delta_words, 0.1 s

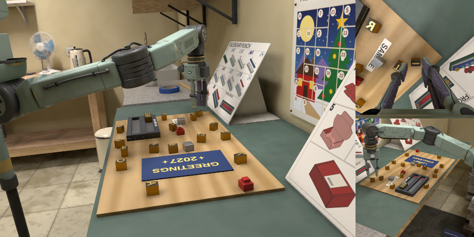R 59 255 1059, -1 100 0, 66 1 75, 34. Camera 1177, -2 28 96, 100 7 0

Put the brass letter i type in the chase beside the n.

R right 3 down 3 ccw 1
